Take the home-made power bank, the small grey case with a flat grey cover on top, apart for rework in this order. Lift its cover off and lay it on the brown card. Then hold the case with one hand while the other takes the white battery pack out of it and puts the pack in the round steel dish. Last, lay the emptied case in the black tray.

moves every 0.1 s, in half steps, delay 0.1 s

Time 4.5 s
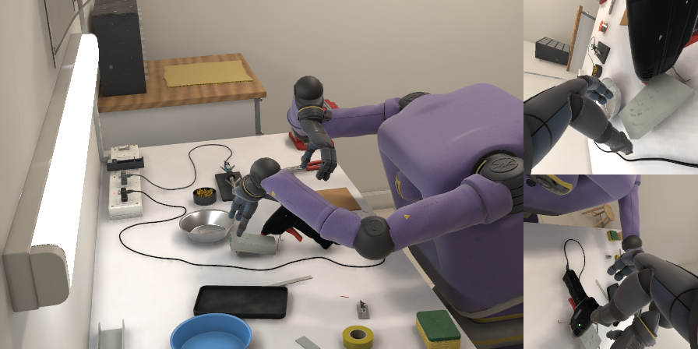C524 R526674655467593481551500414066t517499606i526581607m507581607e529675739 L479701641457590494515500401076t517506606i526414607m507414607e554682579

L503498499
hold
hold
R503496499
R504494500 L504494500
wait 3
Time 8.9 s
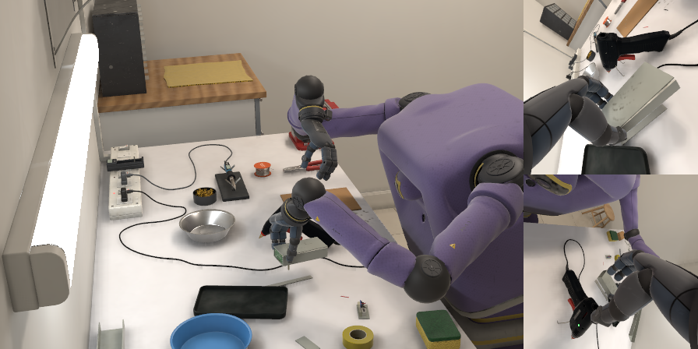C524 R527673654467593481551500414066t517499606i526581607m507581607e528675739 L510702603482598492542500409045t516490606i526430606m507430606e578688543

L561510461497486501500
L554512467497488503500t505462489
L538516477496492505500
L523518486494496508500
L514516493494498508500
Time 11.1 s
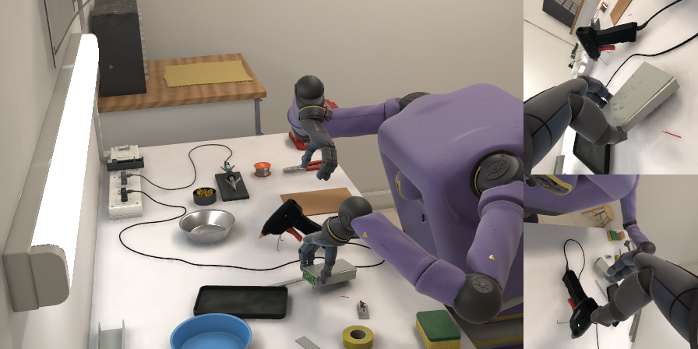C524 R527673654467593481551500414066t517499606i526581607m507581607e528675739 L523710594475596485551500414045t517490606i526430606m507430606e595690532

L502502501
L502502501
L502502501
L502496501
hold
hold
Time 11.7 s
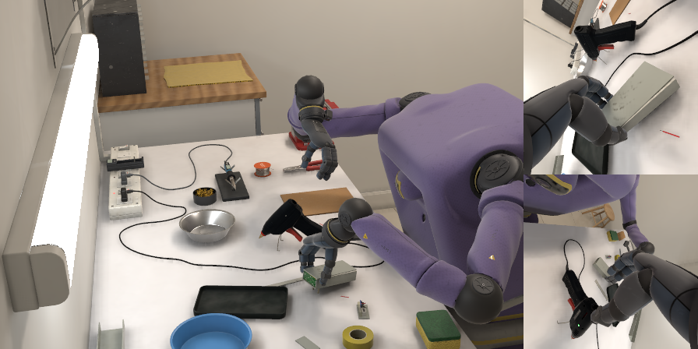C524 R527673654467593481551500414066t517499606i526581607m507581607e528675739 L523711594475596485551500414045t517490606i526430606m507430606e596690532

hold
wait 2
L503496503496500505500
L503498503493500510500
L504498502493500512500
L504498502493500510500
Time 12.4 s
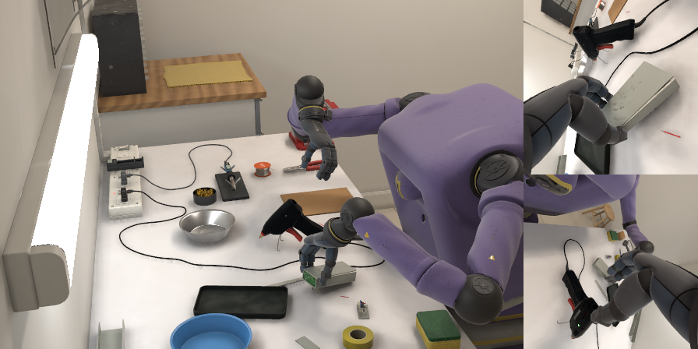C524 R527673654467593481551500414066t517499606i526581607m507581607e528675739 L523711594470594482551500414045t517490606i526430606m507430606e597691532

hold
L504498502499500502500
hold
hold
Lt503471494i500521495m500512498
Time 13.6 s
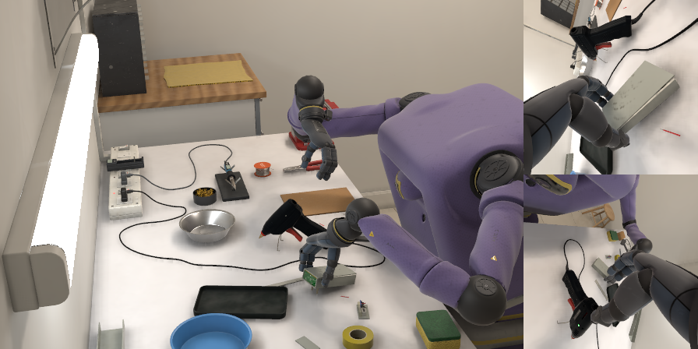C524 R527673654467593481551500414066t517499606i526581607m507581607e528675739 L523711594466592480551500414070t517503605i526417607m507417607e597691532

R503500497 Lt500499500
R512510477501500498500 L500500500506500492500
R523522453502500495500 L498500499512500481500i500501500m500501500
R529532434504500495500 L496500498515500476500
R534536423505500493500 L498500499512500477500
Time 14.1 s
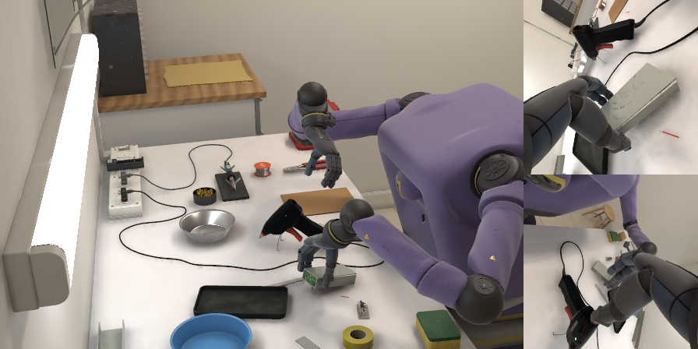C524 R531678645470594483551501414066t517499606i526581607m507581607e528676731 L523712594478597487551500414068t517502605i526418606m507418606e595691533

R536538418503500493500 L498500499511500481500
R537540416503500493500 L498498499509500484500
R537542416503500493500 L500498500506500492500
R532544418502500495500
R522546425502500496500
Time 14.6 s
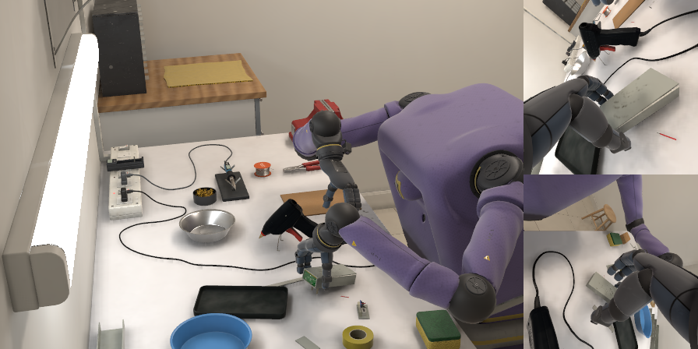C524 R540690621477596487551500414066t517499606i526581607m507581607e529680710 L523712594489599494551500414068t517502605i526418606m507418606e593691534

R512546433502500496500
R505542443e513506460
R500536454e505488474
R498530464e501480483
R499524473e502484486
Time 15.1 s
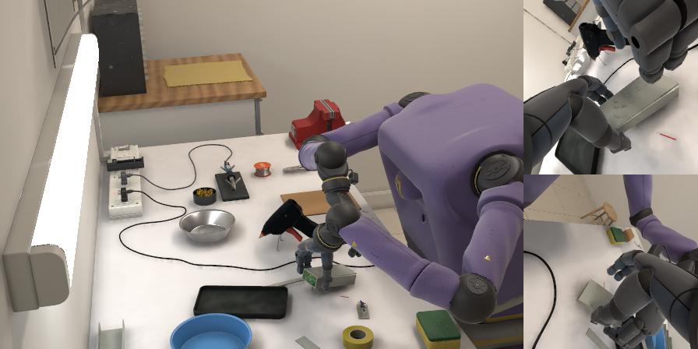C524 R541702606479597488551500414066t517499606i526581607m507581607e532679699 L523712594489599494551500414068t517502605i526418606m507418606e593691534

R499510487e501490492
hold
hold
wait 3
R502496505
hold
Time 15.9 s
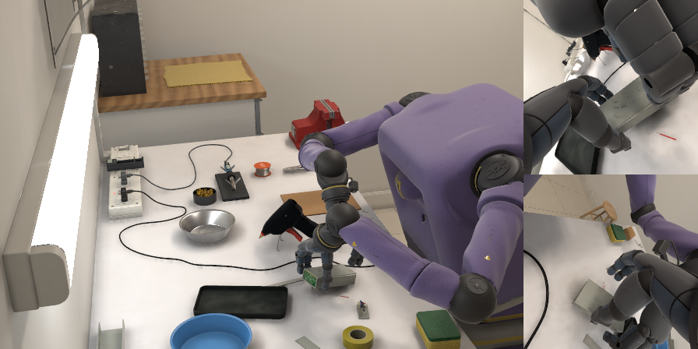C524 R540704604479597488551500414066t517499606i526581607m507581607e532678698 L523712594489599494551500414068t517502605i526418606m507418606e593691534

hold
R501498503
hold
R497506501500498500500t500503500i500498500m500499500
R491520496500496500500t500512501i500492500m500496500e498496499
R487530494500496500500t500506501i500496500m500498500e498488499
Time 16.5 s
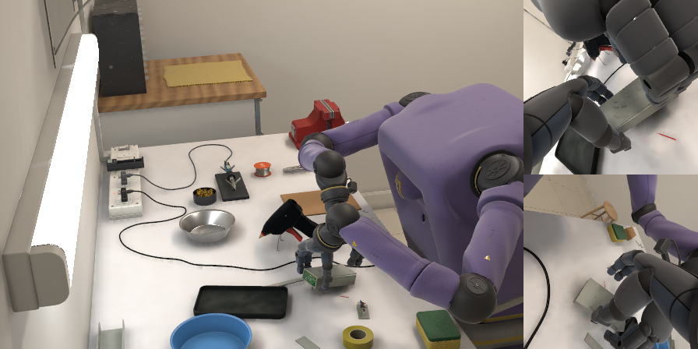C524 R539706604479597487552500415061t517503606i526579607m507579607e532677699 L523712594489599494551500414068t517502605i526418606m507418606e593691534

R487528494t500498500i500501500e498488499
R491524496t500494499i500502500m500502500e499492497
R493520497e499496497
R496512498e501498498
hold
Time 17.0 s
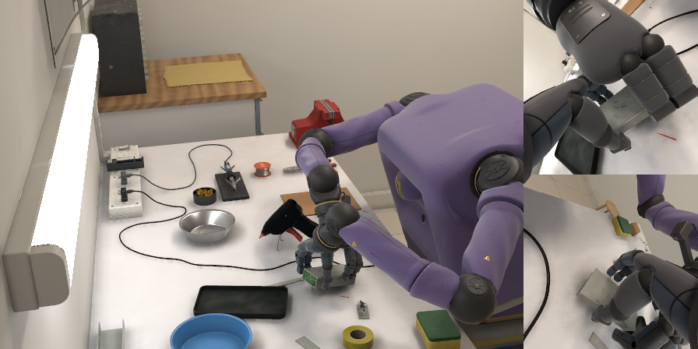C524 R536713602479597487552500415063t517501606i526579607m507579607e531675698 L523712594489599494551500414068t517502605i526418606m507418606e593691534

R501498503
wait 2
R504496502t500512500i500489500m500489500
Rt500504501i500498500m500499500e499490497
Rt500504500i500497500m500497500
R502496501t500503500i500495500m500495500
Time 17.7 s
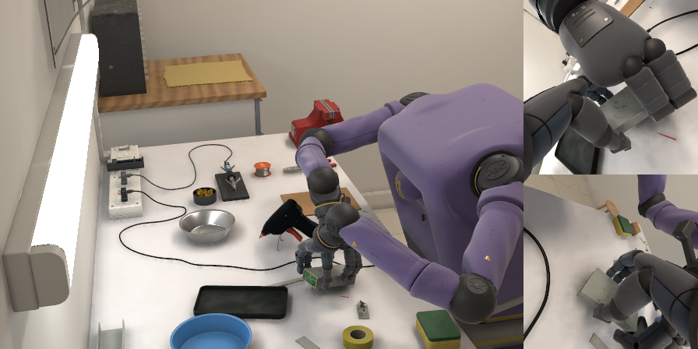C524 R536713602479597487552500415053t517507606i526574607m507574607e531673698 L523712594489599494551500414068t517502605i526418606m507418606e593691534

R502498501500498500500t500502500i500495500m500495500
Rt500498500i500495500m500495500
R501498503t500502500i500499499m500500499
Rt500506500i500499499
hold
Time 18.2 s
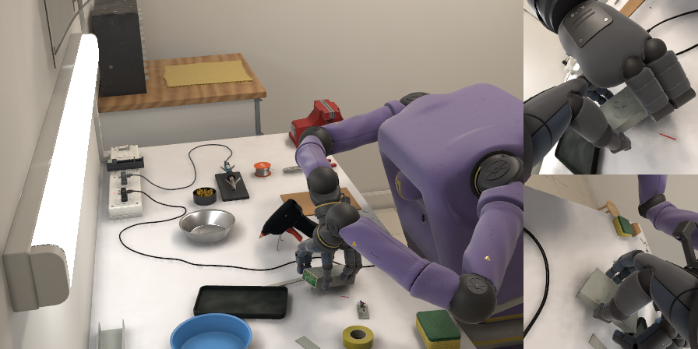C524 R536713602479597487553500415050t517507606i526571607m507571607e531673698 L523712594489599494551500414068t517502605i526418606m507418606e593691534

Ri500497500m500499500
hold
Lt500494500i500505500m500505500
hold
Lt500494500i500505500m500505500
Lt500494500i500505500m500505500
Lt500494500i500505500m500505500
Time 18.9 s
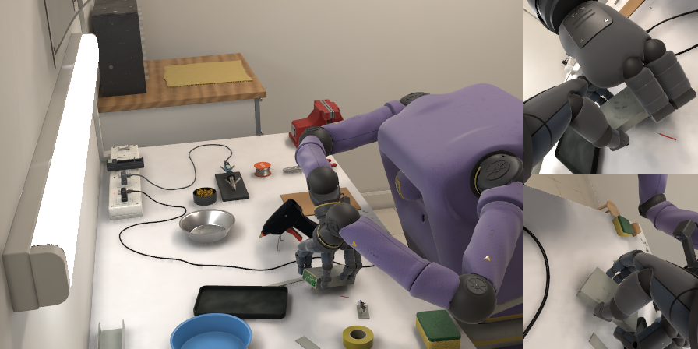C524 R536713602479597487553500415049t517508606i526572607m507572607e531673698 L523712594489599494551500414057t517496605i526423606m507423606e593691534

Lt500495500i500505500m500505500
Lt500500501i500505500m500505500
Lt500501500i500502500m500505500
Lt500494500i500503500m500502500
Lt501479497i500511498m500505499
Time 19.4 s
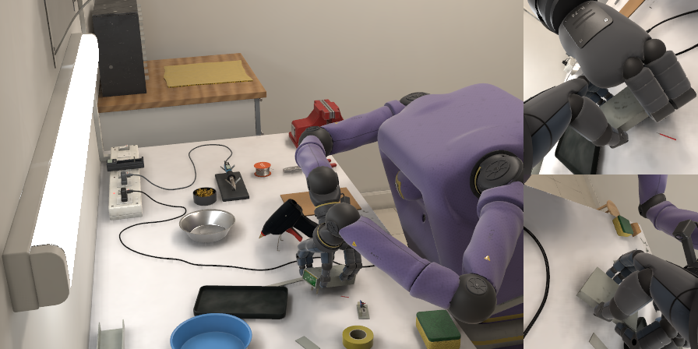C524 R536713602479597487553500415049t517508606i526572607m507572607e531673698 L523712594489599494551500414050t517494606i526429607m507429607e593691534

Lt502467493i500520495m500510498
Lt503464491i500524493m500513497
Lt503464490i500526492m500515497
R503494503
R503490503e497484501
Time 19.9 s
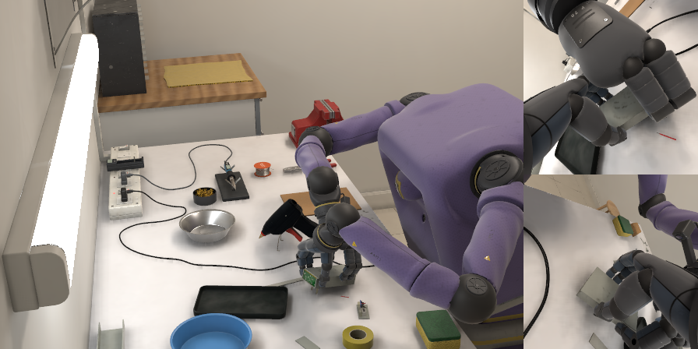C524 R536713602479597487553500415049t517508606i526572607m507572607e531673698 L523712594489599494551500414045t516490606i526429606m507429607e593691534

R503486503e497476501
R505484504e497482501
R508484506e499488502
R508484506
R507488505
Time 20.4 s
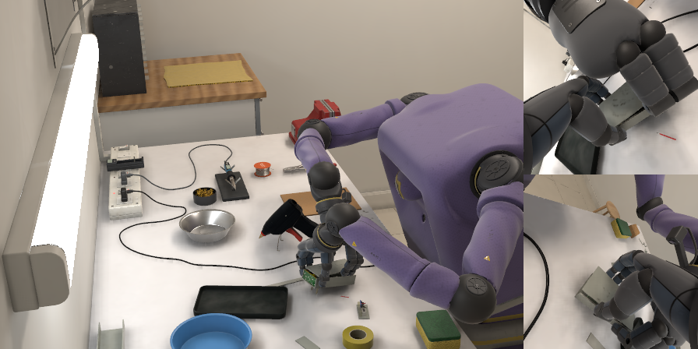C524 R538710602479597487553500415049t517508606i526572607m507572607e530668699 L523712594489599494551500414045t516490606i526429607m507429607e593691534

R503494503
hold
hold
R522494514
R542486529497500501500
R545466542487498501500
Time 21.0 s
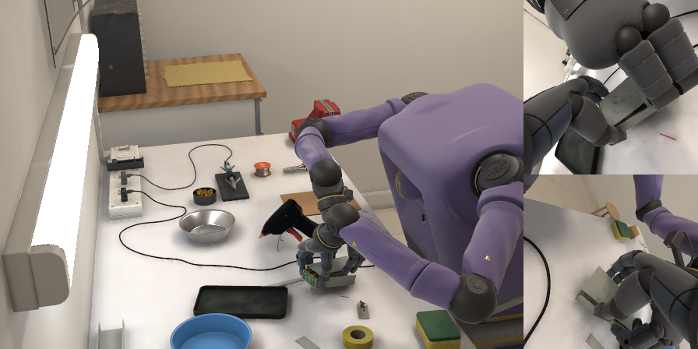C524 R541709604479597487553500415049t517508606i526572607m507572607e529667702 L523712594489599494551500414045t516490606i526429607m507429607e593691534

R537448549478496499500
R520440559474496500500
R503442569474498500500e489502596
R495462587484500502500e494500602
R493482602494504504500e502498606 L501496503501500498500
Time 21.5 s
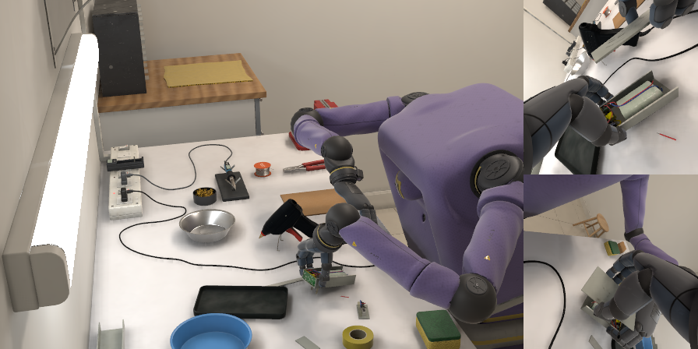C524 R546695620479592467555483418049t517508606i526572607m507572607e526666726 L523712594489599494551500414045t516490606i526429607m507429607e593691534

R492492608500506504500e511498610 L502496501502500495500
R492496608505504504500 L502496501506500492500
R494498609507504505500 L500498500507500490500
R493500606507506505500 L499498502507500488500
R491498605505506504500 L500498500507500488500
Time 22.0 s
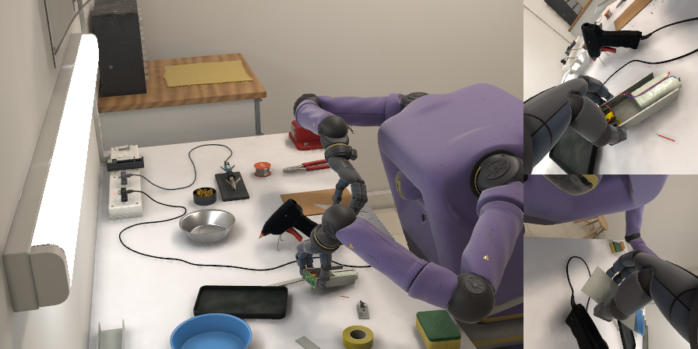C524 R544694649472591470552488415049t517508606i526572607m507572607e533665755 L523712594496600498551500414045t516490606i526429607m507429607e592691535

R491500605505506502500 L500498500507500490500t505464490
R493506606509504500500e563496595 L502498501503500493500
R491512605511504494500 L502498501
R490520603515504487500
R489528600517504481500
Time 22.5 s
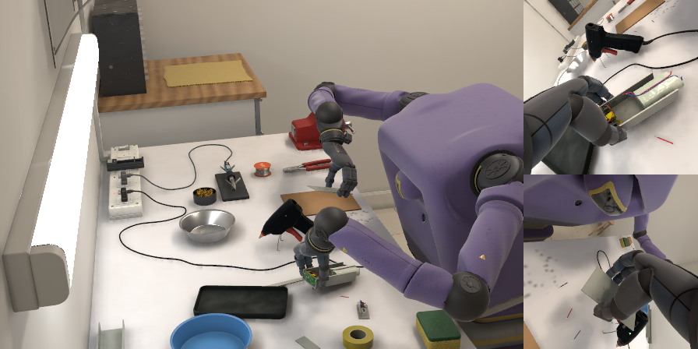C524 R542697679473594478547493412049t517508606i526572607m507572607e551666781 L523712594503600502551500414045t517490606i526429606m507429606e590691536

R490532598518504479500
R491532596520504478500
R490532587519502478500
R490532572515502480500
R495538552512502488500
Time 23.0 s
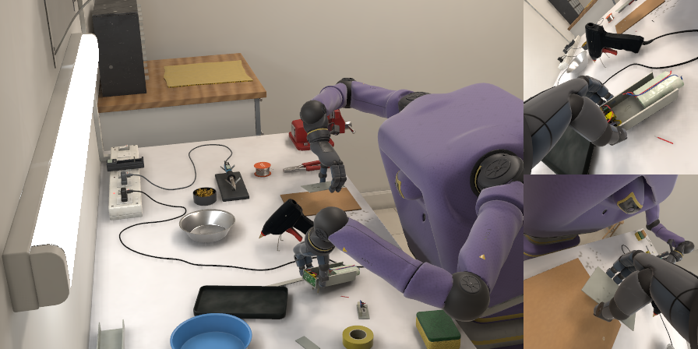C524 R539706705492599494544498410049t517508606i526572607m507572607e565667791 L522712594503600501551500414045t517490606i526429606m507429606e590691536

R498540534508502492500
R499536517
R500528504503500499500
R502514501
hold
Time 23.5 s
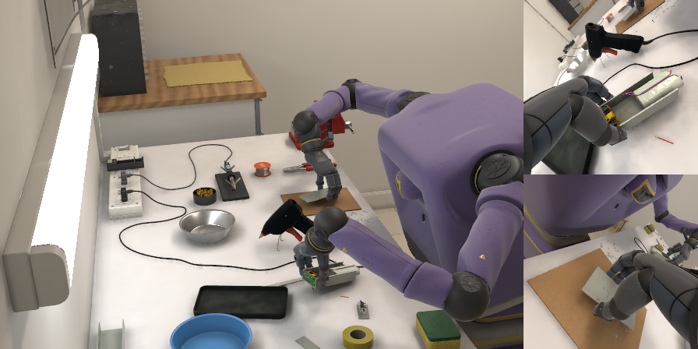C524 R539716711498600499543500410049t517508606i526572607m507572607e566669792 L522712594503600501551500414045t517490606i526429606m507429606e590691536

hold
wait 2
R501498498
R502498496 L503498499
R502498496
L503500499
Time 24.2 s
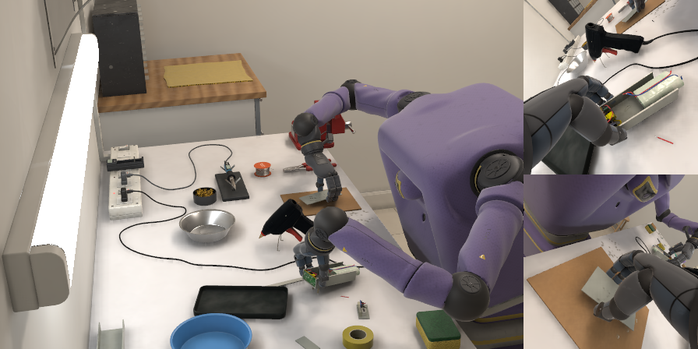C524 R538716711497600499543500410049t517508606i526572607m507572607e566669792 L523712594502600501551500414045t517490606i526429607m507429606e591691536

hold
hold
R503500499
R503504499
R503506499
R500506500
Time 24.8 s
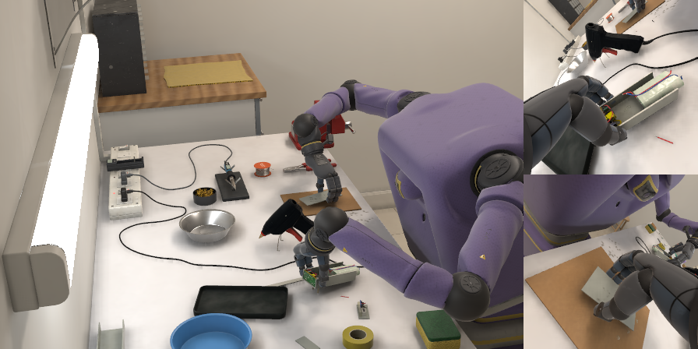C524 R538717711497600499543500410049t517508606i526572607m507572607e566669792 L523712594502600502551500414045t517490606i526429606m507429606e591691536

R502506501
R503506499
R502498501 L502498501
R502496501
hold
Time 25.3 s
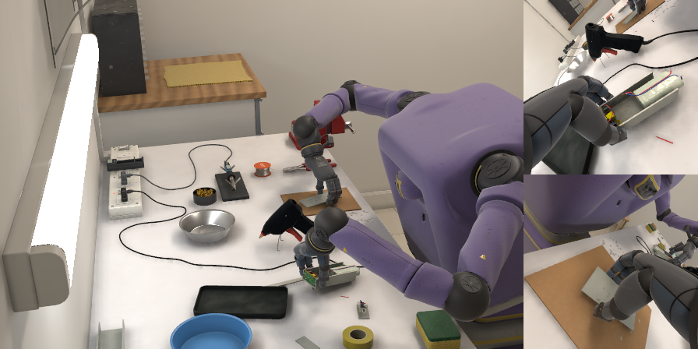C524 R538718711498600499543500410049t517508606i526572607m507572607e566670792 L523712594503600501551500414045t517490606i526429606m507429606e590691536

hold
L503498499
hold
Rt501503500i500498500m500499500
Rt500501500i500499500m500499500
Rt500498500i500502500m500502500
Rt500496500i500504500m500504500
Rt500493500i500509500m500509500
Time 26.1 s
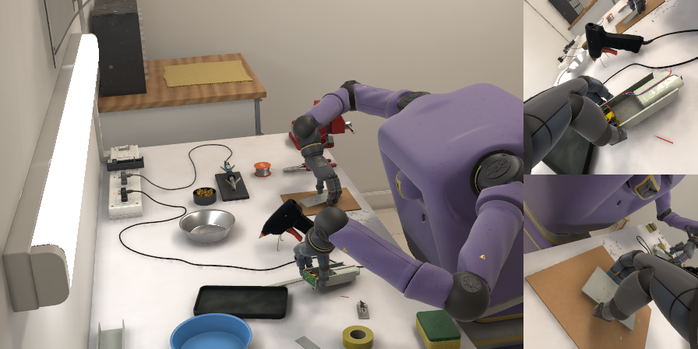C524 R538718711497600499543500410051t517506606i526573607m507573607e566670792 L523712594502600501551500414045t517490606i526429606m507429606e591691536

Rt500485499i500516500m500516500
Rt500488499
hold
hold
Rt500499500
